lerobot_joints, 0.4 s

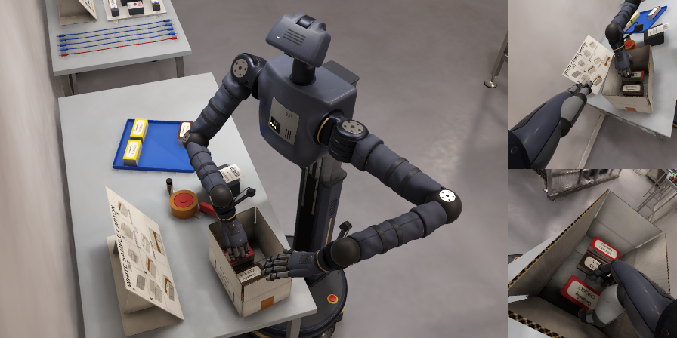R joints 35 16 -70 101 46 -76 -4, 346 53 104, -16 -22 -96, 20 95 -25, 59, tips 15 9 124, 21 83 125, 4 85 125, -13 82 121, -28 84 109. L joints 98 96 -100 111 117 -63 -51, 401 391 341, 0 0 -100, -50 87 0, 30, tips 55 -104 74, 27 -144 97, 4 -153 102, -17 -144 98, -40 -122 85. Torso joints 828. Base. Camera 1077 950 1648, -46 -53 -71, -76 65 2
{"right_j1.pos": 35.2, "right_j2.pos": 15.5, "right_j3.pos": -70.0, "right_j4.pos": 101.0, "right_j5.pos": 46.1, "right_j6.pos": -76.3, "right_j7.pos": -4.0, "right_grip.pos": 62, "right_thumb_x.pos": 15.0, "right_thumb_y.pos": 9.5, "right_thumb_z.pos": 124.4, "right_index_x.pos": 21.0, "right_index_y.pos": 82.5, "right_index_z.pos": 125.4, "right_middle_x.pos": 4.0, "right_middle_y.pos": 84.6, "right_middle_z.pos": 125.3, "right_ring_x.pos": -12.6, "right_ring_y.pos": 82.4, "right_ring_z.pos": 121.3, "right_little_x.pos": -27.7, "right_little_y.pos": 83.9, "right_little_z.pos": 109.3, "left_j1.pos": 98.0, "left_j2.pos": 95.5, "left_j3.pos": -99.8, "left_j4.pos": 111.4, "left_j5.pos": 116.8, "left_j6.pos": -63.2, "left_j7.pos": -51.0, "left_grip.pos": 31, "left_thumb_x.pos": 55.4, "left_thumb_y.pos": -103.7, "left_thumb_z.pos": 74.4, "left_index_x.pos": 26.5, "left_index_y.pos": -143.7, "left_index_z.pos": 96.6, "left_middle_x.pos": 4.4, "left_middle_y.pos": -153.3, "left_middle_z.pos": 102.2, "left_ring_x.pos": -17.5, "left_ring_y.pos": -144.3, "left_ring_z.pos": 97.5, "left_little_x.pos": -39.8, "left_little_y.pos": -122.1, "left_little_z.pos": 85.1, "t1.pos": 828.0, "forward.pos": 0.0, "left.pos": 0.0, "turn_left.pos": 0.0}

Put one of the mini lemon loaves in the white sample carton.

{"right_j1.pos": 41.9, "right_j2.pos": 14.5, "right_j3.pos": -64.9, "right_j4.pos": 111.4, "right_j5.pos": 52.3, "right_j6.pos": -89.1, "right_j7.pos": 3.6, "right_grip.pos": 60, "right_thumb_x.pos": 14.9, "right_thumb_y.pos": 10.3, "right_thumb_z.pos": 124.4, "right_index_x.pos": 20.9, "right_index_y.pos": 82.4, "right_index_z.pos": 125.4, "right_middle_x.pos": 4.0, "right_middle_y.pos": 82.9, "right_middle_z.pos": 125.3, "right_ring_x.pos": -12.6, "right_ring_y.pos": 83.2, "right_ring_z.pos": 121.3, "right_little_x.pos": -27.6, "right_little_y.pos": 85.1, "right_little_z.pos": 109.2, "left_j1.pos": 98.0, "left_j2.pos": 95.5, "left_j3.pos": -99.7, "left_j4.pos": 111.4, "left_j5.pos": 116.8, "left_j6.pos": -63.1, "left_j7.pos": -51.0, "left_grip.pos": 31, "left_thumb_x.pos": 56.0, "left_thumb_y.pos": -104.5, "left_thumb_z.pos": 74.5, "left_index_x.pos": 26.6, "left_index_y.pos": -143.6, "left_index_z.pos": 96.7, "left_middle_x.pos": 4.5, "left_middle_y.pos": -153.1, "left_middle_z.pos": 102.4, "left_ring_x.pos": -17.5, "left_ring_y.pos": -144.3, "left_ring_z.pos": 97.5, "left_little_x.pos": -39.7, "left_little_y.pos": -122.6, "left_little_z.pos": 84.7, "t1.pos": 828.0, "forward.pos": 0.0, "left.pos": 0.0, "turn_left.pos": 0.0}
